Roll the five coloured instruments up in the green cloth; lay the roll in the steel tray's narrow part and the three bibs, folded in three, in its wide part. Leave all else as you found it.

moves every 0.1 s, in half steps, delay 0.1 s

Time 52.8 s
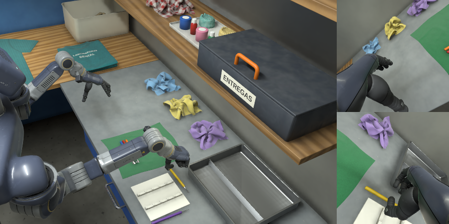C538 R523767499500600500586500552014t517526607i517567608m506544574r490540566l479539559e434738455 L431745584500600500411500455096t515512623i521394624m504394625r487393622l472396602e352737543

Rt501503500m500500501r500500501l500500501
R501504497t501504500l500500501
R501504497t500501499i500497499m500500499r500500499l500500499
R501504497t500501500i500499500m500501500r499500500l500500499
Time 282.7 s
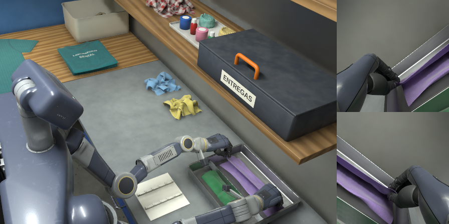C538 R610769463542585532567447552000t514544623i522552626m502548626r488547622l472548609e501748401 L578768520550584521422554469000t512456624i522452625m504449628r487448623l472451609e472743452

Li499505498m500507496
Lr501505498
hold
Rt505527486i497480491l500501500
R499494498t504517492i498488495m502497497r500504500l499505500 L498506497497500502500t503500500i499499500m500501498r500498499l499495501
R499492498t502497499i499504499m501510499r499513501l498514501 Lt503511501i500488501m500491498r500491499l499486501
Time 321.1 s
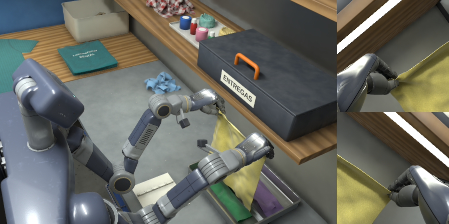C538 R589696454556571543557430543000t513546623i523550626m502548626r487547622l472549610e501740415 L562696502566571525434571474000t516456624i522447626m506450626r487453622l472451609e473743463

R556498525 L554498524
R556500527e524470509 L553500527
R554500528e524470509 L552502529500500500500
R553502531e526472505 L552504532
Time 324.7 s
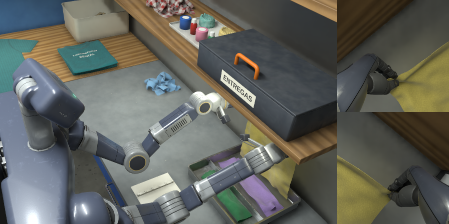C538 R622706471556571543556429543000t513546623i523550626m502548626r487547622l472549610e515725416 L595705520566571525434571474000t516456624i522447626m506450626r487453622l472451609e483729473

hold
hold
hold
hold
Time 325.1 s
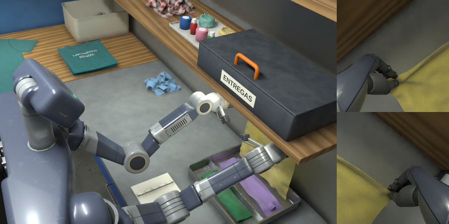C538 R622706471556571543556429543000t513546623i523550626m502548626r487547622l472549610e515725416 L595705520566571525434571474000t516456624i522447626m506450626r487453622l472451609e483729473

hold
hold
R492500495 L491500496
R486504492 L484504493
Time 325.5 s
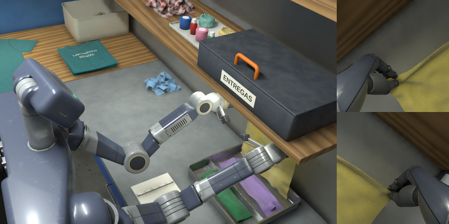C538 R621706471556571543556429543000t513546623i523550626m502548626r487547622l472549610e515726416 L594705519566571526434571474000t516456624i522447626m506450626r487453622l472451609e483729473

R482510490 L481510491
R478514487 L478512487
R476516486 L478516487
R477518488 L478518490
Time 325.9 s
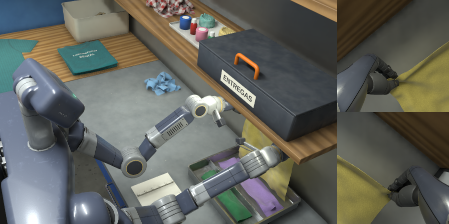C538 R618708469556571543556429543000t513546623i523550626m502548626r487547622l472549610e512729415 L590708517566571526434571474000t516456624i522447626m506450626r487453622l472451609e481733471

R479518489 L478520490
R481518488 L479520489
R481518488 L479518489
R479520489 L479518489
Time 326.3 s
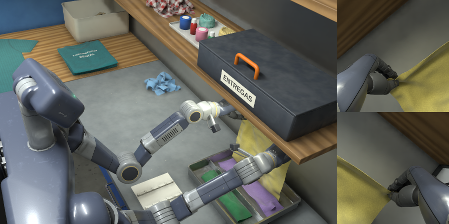C538 R614713467556571543556429543000t513546623i523550626m502548626r487547622l472549610e509735413 L586713515566571525434571474000t516456624i522447626m506450626r487453622l472451609e477738469

R479520489 L479520489
R479518489 L479520489
R479518489 L479518489
R479518489 L479518489
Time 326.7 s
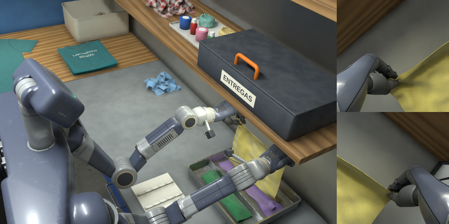C538 R609717464556571543556429543000t513546623i523550626m502548626r487547622l472549610e505740411 L582717513566571526434571474000t516456624i522447626m506450626r487453622l472451609e473743467

R481518488 L479520489
R481520488 L481520491
R481522488 L482520490
R482520490 L482520490
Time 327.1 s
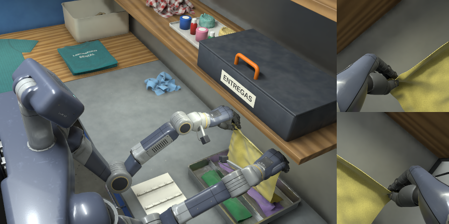C538 R605723462556571543556429543000t513546623i523550626m502548626r487547622l472549610e500746408 L578723510566571525434571474000t516456624i522447626m506450626r487453622l472451609e467748465

R484518493 L484520493
R487518494 L487518494
R490514494 L490514494
R491512493 L492510495
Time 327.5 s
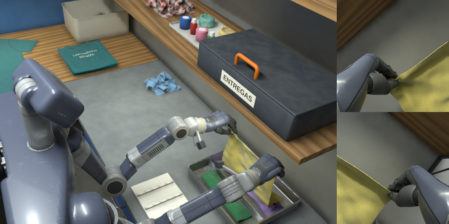C538 R602727460556571543556429543000t513546623i523550626m502548626r487547622l472549610e497749406 L575727509566571526434571474000t516456624i522447626m506450626r487453622l472451609e463751464

R495506496 L494506497
Re499498505
hold
hold
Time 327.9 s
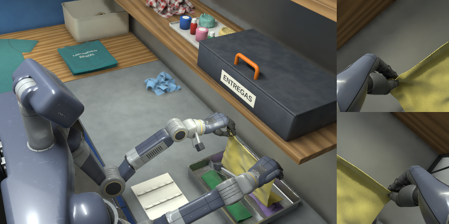C538 R602728460556571543556429543000t513546623i523550626m502548626r487547622l472549610e496749406 L574728508566571525434571474000t516456624i522447626m506450626r487453622l472451609e462752464

hold
hold
hold
hold
R495504499 L496506498
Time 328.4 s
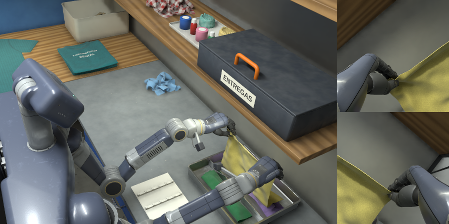C538 R602728460556571543556429543000t513546623i523550626m502548626r487547622l472549610e496749406 L574728508566571525434571474000t516456624i522447626m506450626r487453622l472451609e463752464

R494512497 L494512497
R496518498 L495518499
R500522500 L501524502
R506524503 L508524505
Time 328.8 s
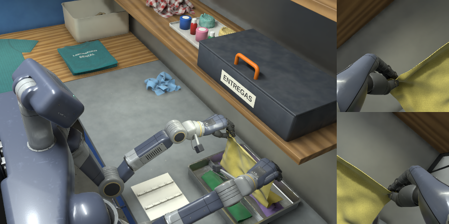C538 R602731460556571543556429543000t513546623i523550626m502548626r487547622l472549610e495751405 L574731508566571525434571474000t516456624i522447626m506450626r487453622l472451609e461753464

R513522506 L511522507
R515520510 L515520510
R517518509 L517518509
R517516509 L517516509
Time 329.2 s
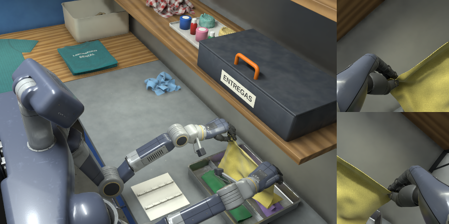C538 R605737462556571543556429543000t513546623i523550626m502548626r487547622l472549610e496750404 L577736510566571525434571474000t516456624i522447626m506450626r487453622l472451609e461753465

R517516509 L515516510
R517516509 L516516511
R515518510 L516518511
R515518510 L517518509
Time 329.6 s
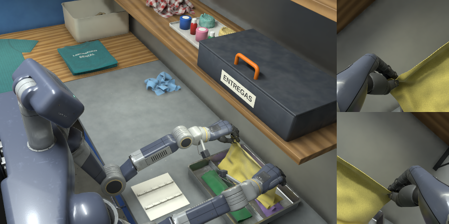C538 R609741464556571543556429543000t513546623i523550626m502548626r487547622l472549610e499749404 L582740512566571525434571474000t516456624i522447626m506450626r487453622l472451609e463751467

R517516509 L515518510
R517516509 L515516510
R515518510 L515516510
R515518510 L515518510
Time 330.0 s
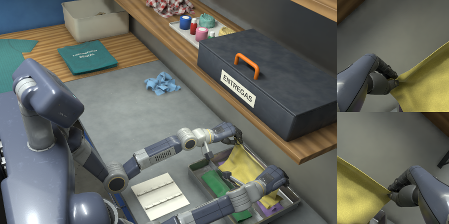C538 R613744466556571543556429543000t513546623i523550626m502548626r487547622l472549610e501748404 L585744514566571525434571474000t516456624i522447626m506450626r487453622l472451609e465750468

R517516509 L515518510
R517518509 L515518510
R514518508 L515518510
R512514509 L514516508
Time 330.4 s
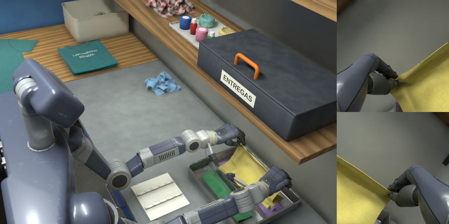C538 R617749468556571543556429543000t513546623i523550626m502548626r487547622l472549610e505746403 L589749517566571525434571474000t516456624i522447626m506450626r487453622l472451609e467748470

R511512507 L511512507
R509510504 L509510507
R505508504 L506508503
L503504501
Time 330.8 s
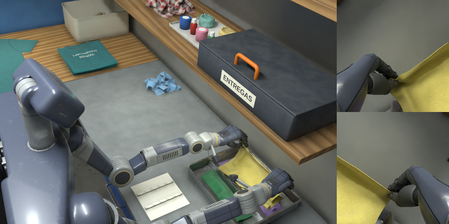C538 R620753470556571543556429543000t513546623i523550626m502548626r487547622l472549610e508744402 L592752519566571525434571474000t516456624i522447626m506450626r487453622l472451609e469746472

hold
hold
R497498499
R497498499
hold
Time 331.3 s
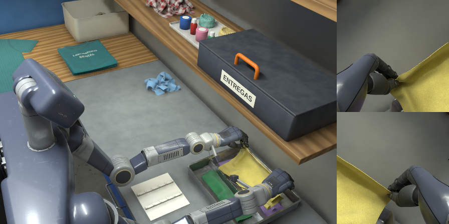C538 R621753471556571543556429543000t513546623i523550626m502548626r487547622l472549610e509744402 L593753519566571525434571474000t516456624i522447626m506450626r487453622l472451609e470745472

R497496499 L497498499
R498490501 L498492501
R501482502 L501484502
R501476502 L504474502
R503470501 L504470502
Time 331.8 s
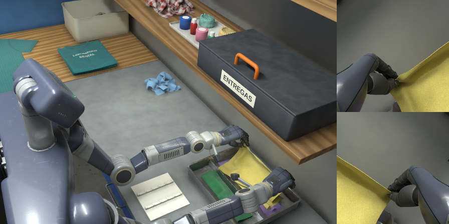C538 R621751471556571543556429543000t513546623i523550626m502548626r487547622l472549610e509743403 L594751519566571525434571474000t516456624i522447626m506450626r487453622l472451609e470745472

R503468501 L501468502
R500468500 L500470500
R497466499 L500468500
R497466499e502486515 L497466499
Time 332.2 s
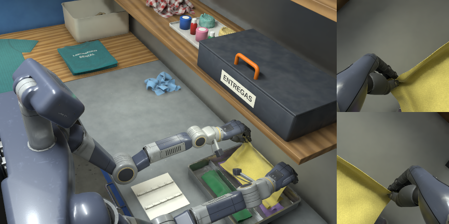C538 R622745471556571543556429542000t513546623i523550626m502548626r487547622l472549610e510741405 L595745520566571525434571474000t516456624i522447626m506450626r487453622l472451609e472743472

R496468498e502488515 L495468499
R494468497e502490511 L495470499
R494472497e502492508 L494472497
R494476497 L494476497
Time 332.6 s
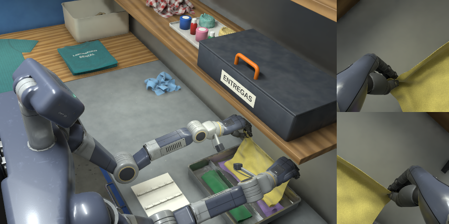C538 R621737471556571543556429543000t513546623i523550626m502548626r487547622l472549610e509739408 L594737519566571525434571474000t516456624i522447626m506450626r487453622l472451609e473742472

R494482497 L494484497
R494486497 L495486499e507494491
R496492498 Le507496491
hold
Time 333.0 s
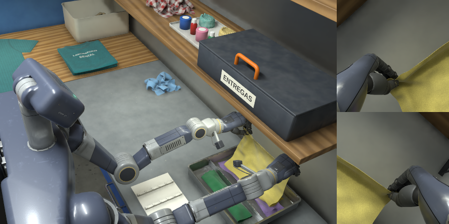C538 R621735471556571543556429543000t513546623i523550626m502548626r487547622l472549610e509738409 L593734519566571525434571474000t516456624i522447626m506450626r487453622l472451609e474741471

hold
hold
hold
hold
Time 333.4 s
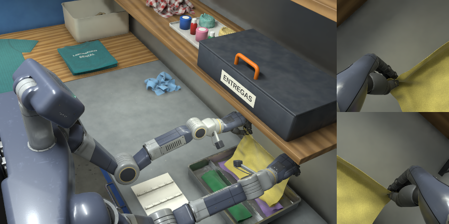C538 R621735471556571543556429543000t513546623i523550626m502548626r487547622l472549610e509739409 L593735519566571525434571474000t516456624i522447626m506450626r487453622l472451609e474741471

hold
L497498499
hold
R495494499 L496494498
R491490496 L490488494
R486484492 L484484493
R479478489 L481478491
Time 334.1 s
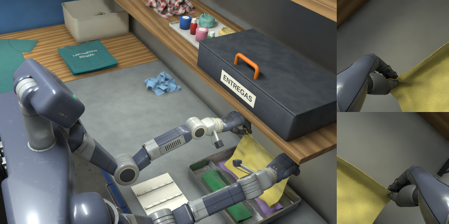C538 R620734470556571543556429543000t513546623i523550626m502548626r487547622l472549610e509739409 L592733518566571525434571474000t516456624i522447626m506450626r487453622l472451609e474742470

R478474487 L478476487
R477476485 L476478486
R476480486 L476480486
R474480488 L476480486
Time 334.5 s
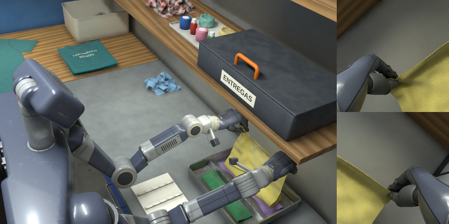C538 R615729467556571543556429543000t513546623i523550626m502548626r487547622l472549610e506741410 L588729516566571526434571474000t516456624i522447626m506450626r487453622l472451609e472744468

R475480485 L474480488
R473484486 L473482486
R472486484 L472486484
R471490482 L472490484
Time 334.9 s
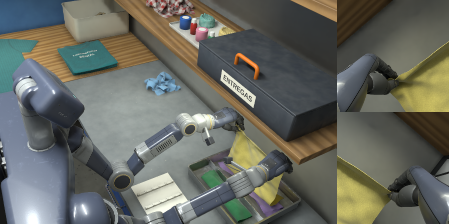C538 R610725465556571543556429543000t513546623i523550626m502548626r487547622l472549610e503743409 L582725513566571525434571474000t516456624i522447626m506450626r487453622l472451609e470746466

R471496482 L470496485
R472502484 L470502485
R473508486 L473510486
R477516488 L478516487
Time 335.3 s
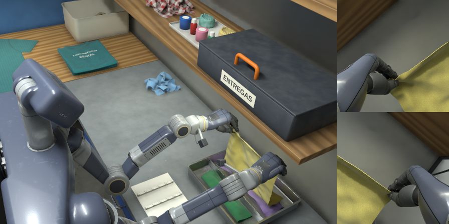C538 R604725461556571543556429543000t513546623i523550626m502548626r487547622l472549610e499747408 L576725509566571526434571474000t516456624i522447626m506450626r487453622l472451609e466749464

R485522490 L483522491
R492528495 L491526496
R503526501 L503526501
R514520508 L514522508
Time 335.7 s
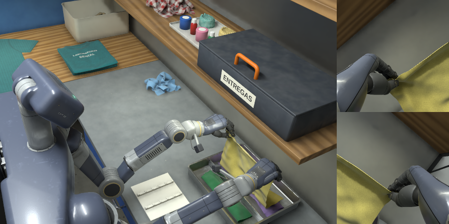C538 R601731460556571543556429543000t513546623i523550626m502548626r487547622l472549610e495751405 L574730508566571526434571474000t516456624i522447626m506450626r487453622l472451609e461753463

R521518511 L522518513
R522516513 L523516515
R522514513 L522516513
R522514513e515486510 L521514511
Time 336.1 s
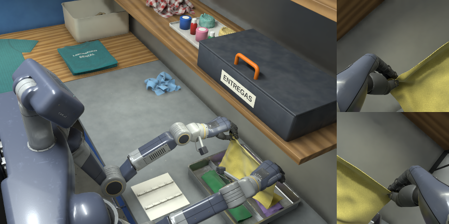C538 R607735463556571543556429543000t513546623i523550626m502548626r487547622l472549610e498749405 L579735511566571525434571474000t516456624i522447626m506450626r487453622l472451609e464751465

R522514513 L521514511
R519516512 L520516514
R521518511 L520518514
R521516511 L519518512
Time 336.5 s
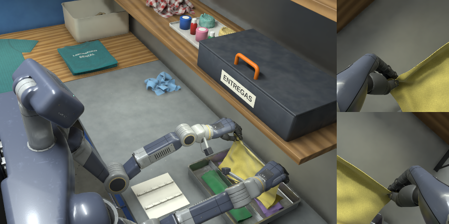C538 R611739465556571543556429543000t513546623i523550626m502548626r487547622l472549610e500747406 L584739514566571525434571474000t516456624i522447626m506450626r487453622l472451609e466750466

R519518509 L519518512
R518520510 L518520510
R518518510 L518520510
R518520510 L518518510
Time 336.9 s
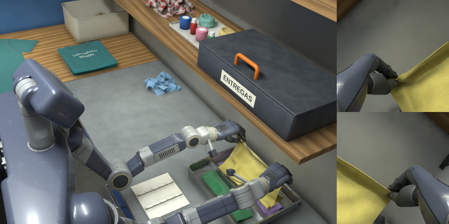C538 R617744468556571543556429543000t513546623i523550626m502548626r487547622l472549610e505745405 L589744517566571525434571474000t516456624i522447626m506450626r487453622l472451609e469747469

R518518510 L518518510
R514516508 L515518510
R510514506 L511514507
R508510505 L508512505
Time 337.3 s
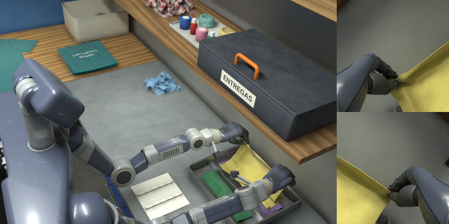C538 R620748470556571543556429543000t513546623i523550626m502548626r487547622l472549610e508743405 L593748519566571525434571474000t516456624i522447626m506450626r487453622l472451609e470745471

R505506504 L505506504
hold
hold
hold
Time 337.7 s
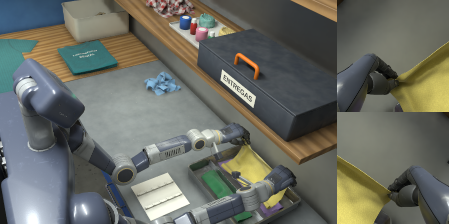C538 R622749471556571543556429543000t513546623i523550626m502548626r487547622l472549610e510742404 L594749520566571526434571474000t516456624i522447626m506450626r487453622l472451609e471744472

hold
hold
R496496498
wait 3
R501502502 L501502502
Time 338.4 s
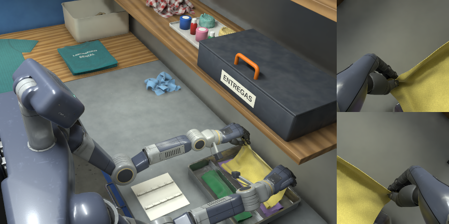C538 R622749471556571543556429543000t513546623i523550626m502548626r487547622l472549610e509742404 L594749519566571525434571474000t516456624i522447626m506450626r487453622l472451609e471744472

R506506506 L502508503
R508512509499498498500 L503512505
R510516508 L506518506
R506520506500500500500 L503520505
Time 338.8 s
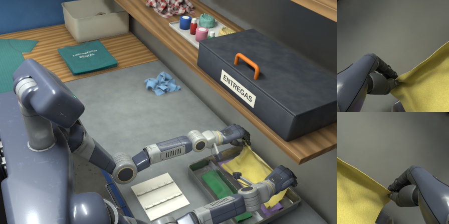C538 R624753473556571543556429543000t513546623i523550625m502548626r487547622l472549610e513740402 L596753521566571525434571474000t516456624i522447626m506450626r487453622l472451609e472743474

R504522502 L499522503
R498522501 L497524499
R495520496498500501500 L495524496499500503500
R490520494498500504500 L490522494498500504500
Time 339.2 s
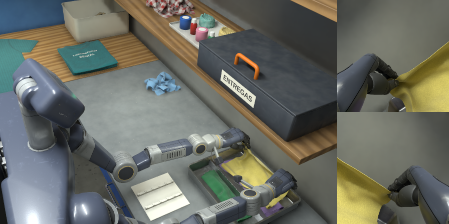C538 R625758474556571543556430544000t513546623i523550626m502548626r487547622l472549610e515739400 L596758521565571525434570474000t516456624i522447626m506450626r487453622l472451609e472743474

R487518494496500505500 L486520492499500505500
R482514492496500505500 L483516491497500506500
R478510490497500506500 L481512491497500506500
R475510489495500508500 L479512489497500506500
